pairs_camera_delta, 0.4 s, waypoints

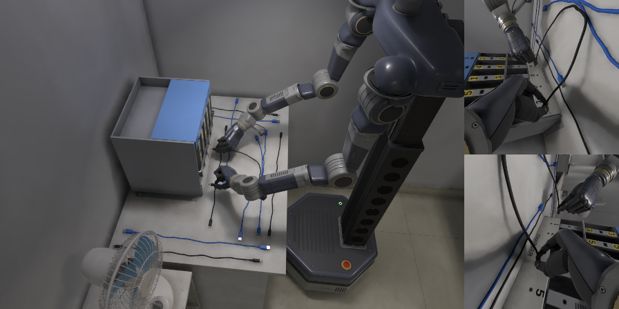R -61 -27 1567, -79 33 52, -11 75 -65, 1, tips 14 36 124, 17 57 126, 7 45 64, -10 43 57, -22 42 51. L -60 117 1418, -68 41 60, -4 80 -60, 0, tips 15 -36 124, 16 -57 126, 7 -44 66, -10 -42 58, -22 -41 53. Base. Camera 1234, -2 -64 -77

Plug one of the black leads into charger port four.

R: position x=-6 y=-1 z=+1 rotation rx=+0.0 ry=-0.1 rz=-0.3 grip=-1 thumb thumb_x=+1 thumb_y=+9 thumb_z=-3 index index_x=+1 index_y=-9 index_z=-3 middle middle_x=+0 middle_y=+0 middle_z=-1 ring ring_x=+0 ring_y=+0 ring_z=+0 little little_x=+0 little_y=+1 little_z=-1 | L: position x=+0 y=+0 z=+0 thumb thumb_x=+1 thumb_y=-7 thumb_z=-2 index index_x=+1 index_y=+6 index_z=-2 middle middle_x=+0 middle_y=+0 middle_z=+0 little little_x=+0 little_y=+0 little_z=+0 | base forward=+0 left=+0 turn_left=+0.0
